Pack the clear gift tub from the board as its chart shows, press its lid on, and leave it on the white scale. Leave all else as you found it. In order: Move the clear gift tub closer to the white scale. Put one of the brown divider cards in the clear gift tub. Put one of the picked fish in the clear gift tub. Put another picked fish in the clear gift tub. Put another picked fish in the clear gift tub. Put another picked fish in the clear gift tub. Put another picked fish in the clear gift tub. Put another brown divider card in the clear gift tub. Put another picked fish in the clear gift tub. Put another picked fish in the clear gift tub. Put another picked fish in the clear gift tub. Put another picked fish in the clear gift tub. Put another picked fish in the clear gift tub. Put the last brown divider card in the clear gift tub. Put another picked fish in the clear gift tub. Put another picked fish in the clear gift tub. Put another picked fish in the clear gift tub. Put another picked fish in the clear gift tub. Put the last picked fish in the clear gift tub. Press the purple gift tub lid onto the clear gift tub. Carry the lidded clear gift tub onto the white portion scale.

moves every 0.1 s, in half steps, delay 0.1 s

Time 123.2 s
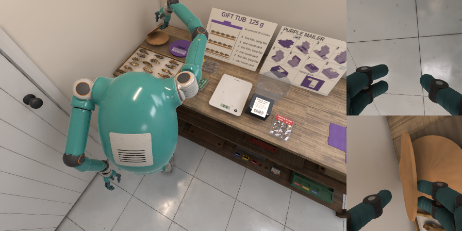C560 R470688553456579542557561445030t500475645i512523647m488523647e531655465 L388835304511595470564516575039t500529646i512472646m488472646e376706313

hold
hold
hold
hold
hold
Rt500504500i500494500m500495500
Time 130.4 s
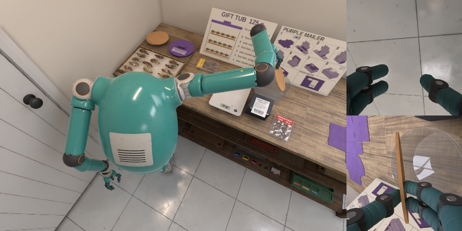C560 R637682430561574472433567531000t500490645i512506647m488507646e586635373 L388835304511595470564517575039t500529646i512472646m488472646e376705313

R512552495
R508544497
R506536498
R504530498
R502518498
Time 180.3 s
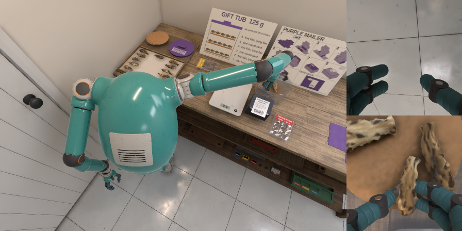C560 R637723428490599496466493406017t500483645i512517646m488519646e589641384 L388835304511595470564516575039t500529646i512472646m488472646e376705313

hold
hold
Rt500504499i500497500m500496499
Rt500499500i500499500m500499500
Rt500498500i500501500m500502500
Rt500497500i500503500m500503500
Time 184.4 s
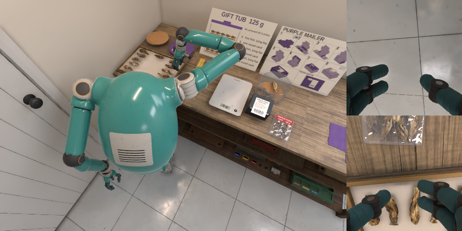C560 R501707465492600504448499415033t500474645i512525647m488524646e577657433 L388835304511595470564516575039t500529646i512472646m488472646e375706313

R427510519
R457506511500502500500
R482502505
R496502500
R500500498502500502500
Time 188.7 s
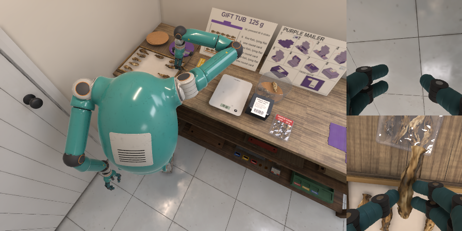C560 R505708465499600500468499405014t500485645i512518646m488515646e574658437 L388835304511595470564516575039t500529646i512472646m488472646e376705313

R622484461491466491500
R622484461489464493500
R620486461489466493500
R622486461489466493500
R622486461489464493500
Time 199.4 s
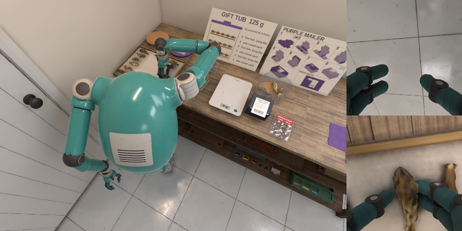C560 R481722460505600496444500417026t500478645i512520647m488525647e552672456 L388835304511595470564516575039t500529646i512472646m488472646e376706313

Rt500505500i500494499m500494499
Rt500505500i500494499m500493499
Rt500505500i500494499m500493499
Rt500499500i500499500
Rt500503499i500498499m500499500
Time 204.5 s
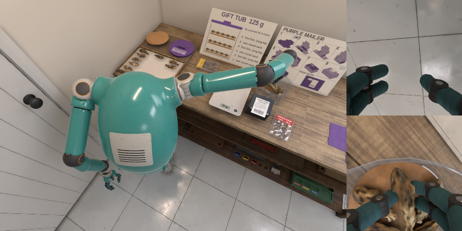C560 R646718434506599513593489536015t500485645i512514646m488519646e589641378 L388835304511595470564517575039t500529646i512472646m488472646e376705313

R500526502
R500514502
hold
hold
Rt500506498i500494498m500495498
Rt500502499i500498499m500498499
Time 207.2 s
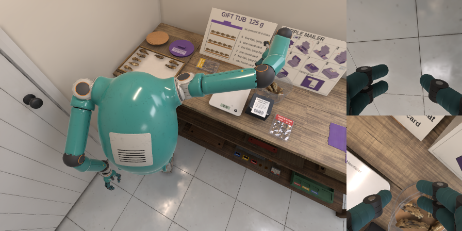C560 R626693446502599516597495523031t500475645i512523647m488524646e586637373 L388835304511595470564516575039t500529646i512472646m488472646e376705313

R395504572505520514500
R397506570505520512500
R397510570503520514500
R397510570503520514500
R397510570503520514500
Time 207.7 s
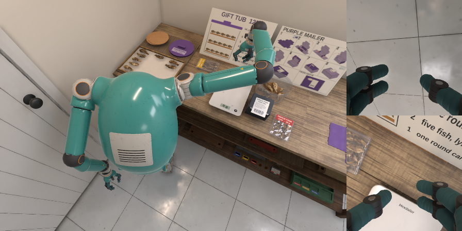C560 R600694463495598519600504506031t500475645i512523647m488524646e588638380 L388835304511595470564516575039t500529646i512472646m488472646e376706313

R399510569503520514500
R397512572503520514500
R397512570503520514500
R397512570501520514500
R397510570501520514500
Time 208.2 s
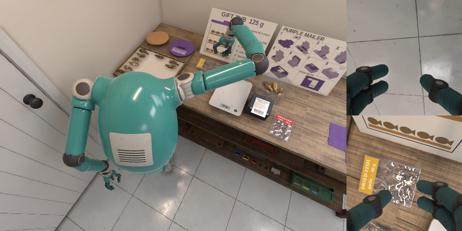C560 R569698484486596524597518486031t500475645i512523647m488524646e589643397 L388835304511595470564517575039t500529646i512472646m488472646e375706313

R397510570501520512500e486520581
R397512570501520514500
R397510572501520514500
R397512570501520514500
R397510570501520514500
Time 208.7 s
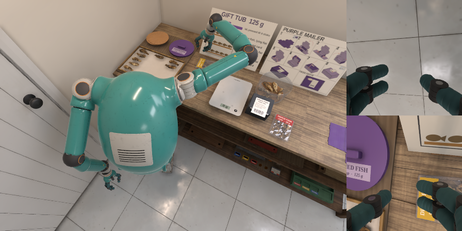C560 R543700501479594526591529470031t500475645i512523647m488524646e584649419 L388835304511595470564517575039t500529646i512472646m488472646e375705313

R397510570501518514500e454516580
R397512570501518514500
R397512570501520514500
R397512570499520514500
R397510570499518514500
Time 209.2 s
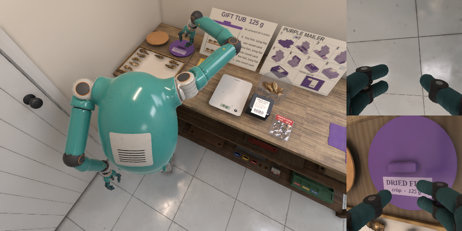C560 R512704521471591531578541453031t500475645i512523647m488524646e570655442 L388835304511595470564516575039t500529646i512472646m488472646e376706313

R401510567499516514500
R408510563499516514500
R429508549501514512500
R452504533501510508500
R477502516
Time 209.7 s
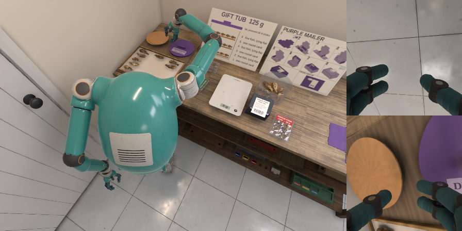C560 R486706538465587534564549441031t500475645i512523647m488524646e550660458 L388835304511595470564517575039t500529646i512472646m488472646e375706313

R492500505
R500500500
hold
R500504500
R492520507
R485538513
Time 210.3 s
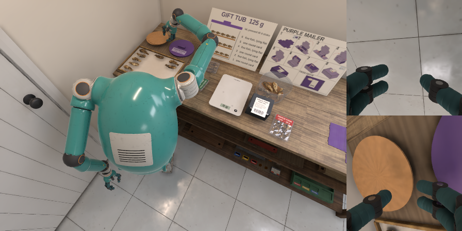C560 R483707540464587534562550440031t500475645i512523647m488524646e547661459 L388835304511595470564516575039t500529646i512472646m488472646e376705313

R483544515
R485540513502500500500
R487534511
R492528507e488506505
R492516507
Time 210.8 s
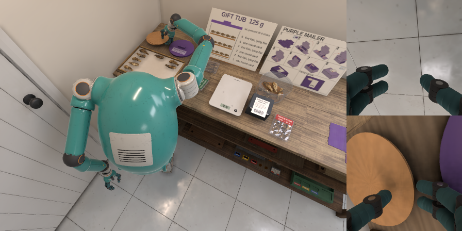C560 R479717544464586535563550440031t500475645i512523647m488524646e542666462 L388835304511595470564516575039t500529646i512472646m488472646e376706313

R492502507
R494496504
R498490502
R500480502
R498468502
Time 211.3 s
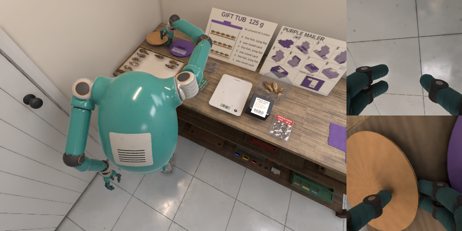C560 R478718545464586535562550440031t500475645i512523647m488524646e540666462 L388835304511595470564516575039t500529646i512472646m488472646e376705313

R496450504504500504500
R492438507509500509500
R487432511511500511500
R483432517511500511500
R477434522511500511500
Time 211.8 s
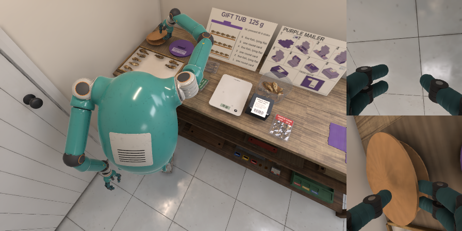C560 R476704547459582539560557443031t500475645i512523647m488524646e541661462 L388835304511595470564516575039t500529646i512472646m488472646e376705313

R474442524511500511500
R474450526509500509500
R476466524507500508500
R485482515
hold
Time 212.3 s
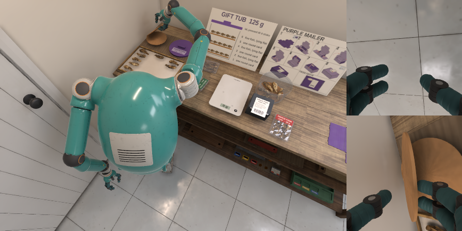C560 R470690552453575545554566448031t500475645i512523647m488524646e536657463 L388835304511595470564516575039t500529646i512472646m488472646e376705313

hold
R500500500
Rt500504500i500496500m500497500
Rt500505500i500495500m500496500
Ri500495500m500496500
Rt500505500i500495500m500496500
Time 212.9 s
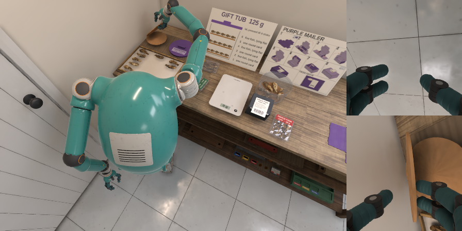C560 R468689554452574546554567449026t500478645i512521647m488522646e535657464 L388835304511595470564516575039t500529646i512472646m488472646e376705313

Rt500505500i500495500m500496500
Rt500505500i500495500m500496500
Rt500505500i500495500m500496500
Rt500505500i500495500m500496500
Rt500505500i500495500m500496500
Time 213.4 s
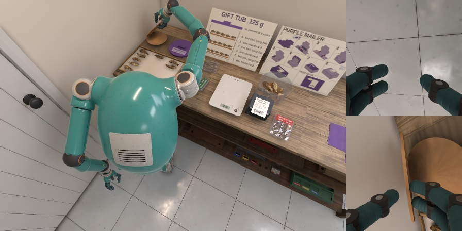C560 R468689554452574546554567449013t500485645i512514647m488516646e535657464 L388835304511595470564516575039t500529646i512472646m488472646e376705313

Rt500505500i500495500m500496500
Rt500505500i500494500m500496500
Rt500505500i500494500m500496500
Rt500499500i500498500m500495500
Rt500503498i500497498m500498499
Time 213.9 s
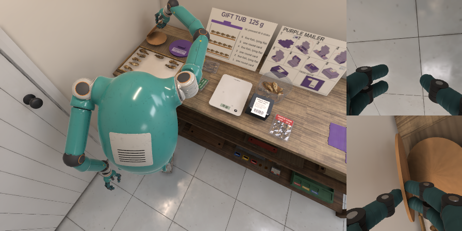C560 R468689554452574546554567449002t500491646i512508647m488512647e535657464 L388835304511595470564516575039t500529646i512472646m488472646e376705313

Rt500507496i500494497m500496498
Rt500512494i500492496m500495497
Rm500494497
Ri500492496
Rt500510496
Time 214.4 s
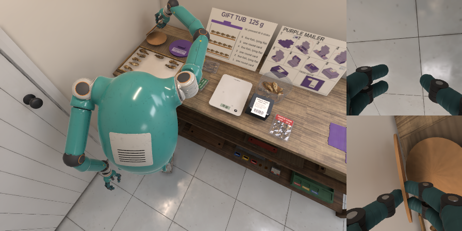C560 R468689554452574546554567449000t500492645i512507647m488510646e535657464 L388835304511595470564516575039t500529646i512472646m488472646e376705313

R500498500
R500490500
R502466498
R510444493500504500500
R536442471500518498500
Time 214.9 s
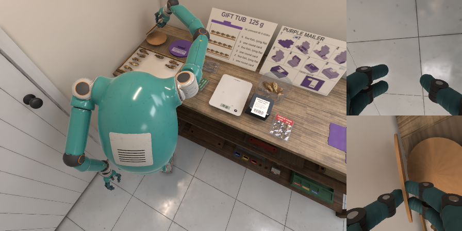C560 R468685554452574546554567449000t500492645i512507647m488511646e535656464 L388835304511595470564517575039t500529646i512472646m488472646e376705313

R564454447498532498500
R583468432498542498500
R587478426498544500500
R587482424498546500500
R589482423498546500500
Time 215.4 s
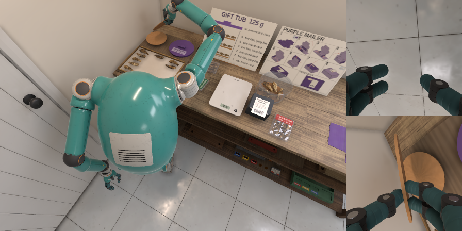C560 R486674540468575558537566435000t500493645i512507647m488511646e554646453 L388835304511595470564516575039t500529646i512472646m488472646e376705313

R587482424498544500500
R587482424498546500500e554474436
R587482426498546500500e546478439
R589484425500546500500e542484439
R589488425500546500500e538488439
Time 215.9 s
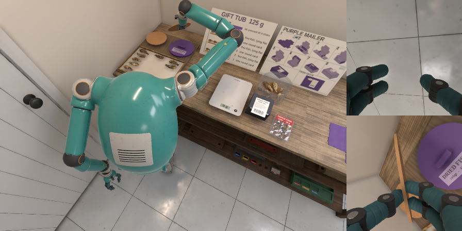C560 R510669520494575566506566425000t500493645i512508647m488511646e571640436 L388835304511595470564516575039t500529646i512472646m488472646e376706313

R589492427498546500500e534490441
R589494427496546500500
R591496429498546498500
R591502429498546498500
R593502429498548500500
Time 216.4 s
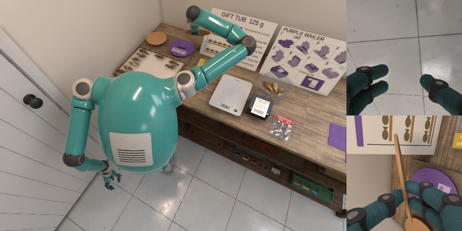C560 R536667500522575563475566430000t500493645i512508647m488511646e581638419 L388835304511595470564517575039t500529646i512472646m488472646e376705313

R593502433498548500500
R593504433498546500500
R594504435498546500500
R596504435498546500500
R596504435500546498500
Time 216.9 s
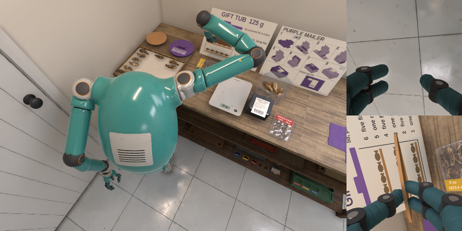C560 R562668481546575547447566447000t500493645i512508647m488511646e587640403 L388835304511595470564516575039t500529646i512472646m488472646e376705313

R596504435500546498500
R596504435500546500500e504510448
R596504435498546500500e505512452
R594504435498546500500
R596504435500548498500
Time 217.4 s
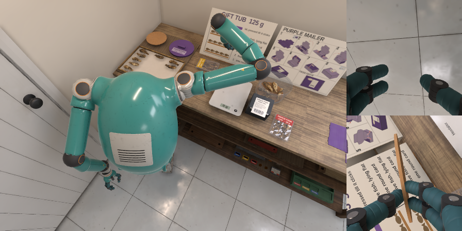C560 R588669463561576524429565473000t500493645i512508647m488511646e589642387 L388835304511595470564516575039t500529646i512472646m488472646e376705313

R595506433500548498500
R593504433500546500500
R593504431500546500500e487478461
R593504431500544500500e481462465
R593504433498544498500e484466477
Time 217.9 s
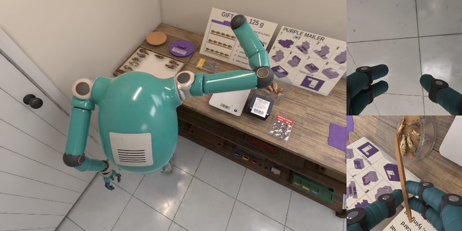C560 R614671445565576496424565506000t500493645i512508647m488511646e588641375 L388835304511595470564516575039t500529646i512472646m488472646e376706313

R588502438500542496500
R569504451500534496500
R548502465500524496500
R525500482
hold
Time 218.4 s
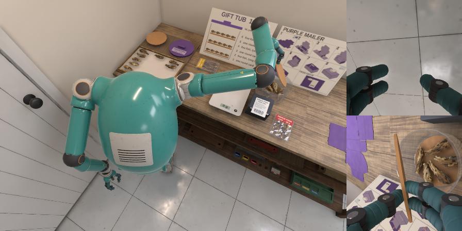C560 R635672429561575473432566531000t500493645i512508647m488511646e586636372 L388835304511595470564517575039t500529646i512472646m488472646e376705313

R500500500500500500500
hold
R500504502500500502500
R506526500505500512500
R512550497507500520500
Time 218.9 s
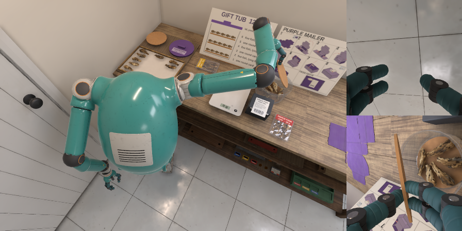C560 R636673429560576473431566532000t500493645i512508647m488511646e586636372 L388835304511595470564516575039t500529646i512472646m488472646e376705313

R518560493507500516500
R519560491503500508500
R515552491e502508496
R510544495
R500540500502500500500
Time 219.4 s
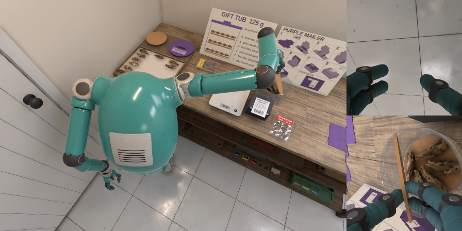C560 R640688427552582475426558534000t500493645i512508647m488511646e586637371 L388835304511595470564516575039t500529646i512472646m488472646e376706313

R490542503
R482540507
R483536509
R488522505t500508496i500490496m500492497
R496508502
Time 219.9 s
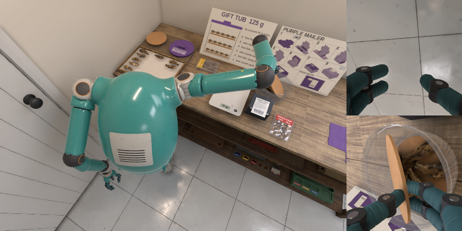C560 R637698429552582476426558535000t500493645i512508647m488511646e586637372 L388835304511595470564517575039t500529646i512472646m488472646e376705313

hold
hold
hold
Rt500504499i500495498m500496499
R498498500t500501500i500500501m500500501
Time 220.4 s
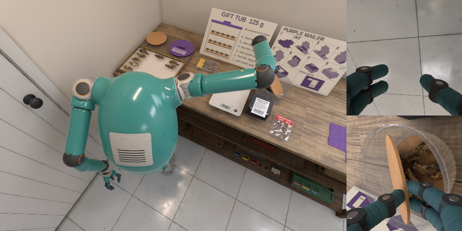C560 R637698429552582476426557535000t500493644i512508647m488511646e586637373 L388835304511595470564516575039t500529646i512472646m488472646e376705313

R496496500t500498500i500502500m500502500
R494492502500500502500t500497499i500503499m500503499
R488478507507500516500t500496500i500503499m500504499
R481462511514500527500t500491500i500509499m500508500
R471450514517500535500t500483501i500516500m500516501e501510490
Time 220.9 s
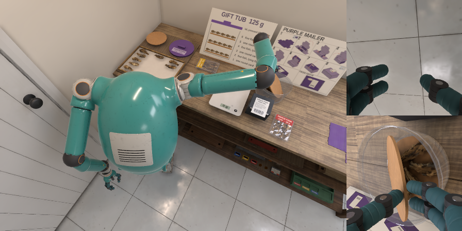C560 R635695430546586479422550536006t500489645i512512647m488514646e586637372 L388835304511595470564517575039t500529646i512472646m488472646e376706313

R459452519515496537500t500483501i500516500
R432470529506482528500m500509500
R404488537497470518500t500494500
R389500540493466513500t500497500
R385508540493464511500m500501500e507508520
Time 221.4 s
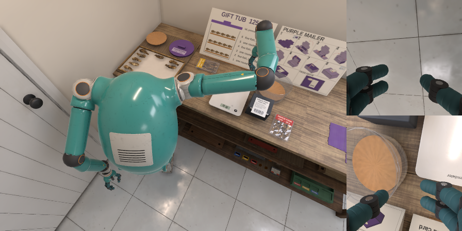C560 R619687436526596488408528528039t500472646i512528647m488528647e587638371 L388835304511595470564516575039t500529646i512472646m488472646e376706313

R385514542493462511500e510512527
R383518542493462513500
R381522545495460512500
R381524543495460510500
R381524543495462510500
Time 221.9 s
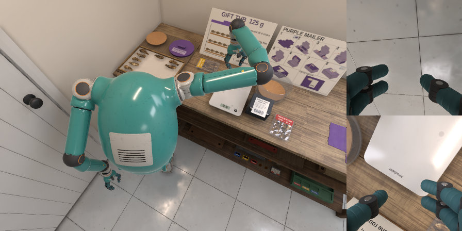C560 R584691448520598491403519488041t500470646i512529647m488529647e588640380 L388835304511595470564517575039t500529646i512472646m488472646e376705313

R383524542495462512500
R383524544497460512500
R381524543497460510500
R383524542497460510500
R383524542499460510500e477516600
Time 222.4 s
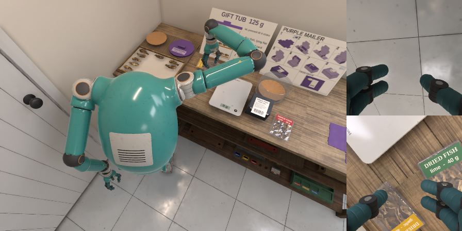C560 R552698460515599493412510453041t500470646i512529647m488529647e588643401 L388835304511595470564516575039t500529646i512472646m488472646e376706313

R383524542499462510500e467514603
R381524543499462508500e457512605
R381524545499460508500
R383524544501460508500
R385524542501460510500
